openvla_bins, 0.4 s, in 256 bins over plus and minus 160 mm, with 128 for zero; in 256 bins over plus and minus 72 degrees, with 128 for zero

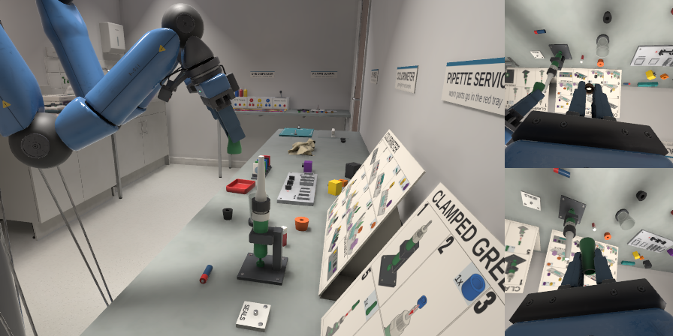R -36 -71 684, 40 83 38, -31 -26 91, 23. L -83 -143 855, 47 88 0, 46 -24 86, 16. Base. Camera 414, 0 -96 -28

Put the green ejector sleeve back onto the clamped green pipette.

165 123 98 128 137 131 0 128 128 128 128 128 128 0 128 128 128
